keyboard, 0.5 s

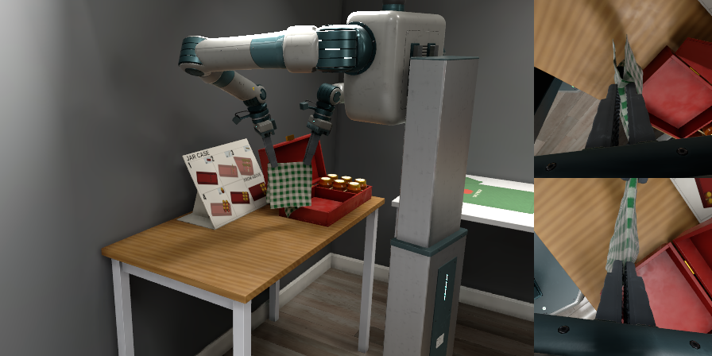R 154 448 1869, -29 96 -6, -22 -1 98, 4. L 29 449 1838, 28 96 6, -22 0 98, 10. Base. Camera 700, 0 26 96, 100 -1 0

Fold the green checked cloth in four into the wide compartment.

R> d84 r3 w75 q25 x3 L> d112 r3 w28 q25 x5
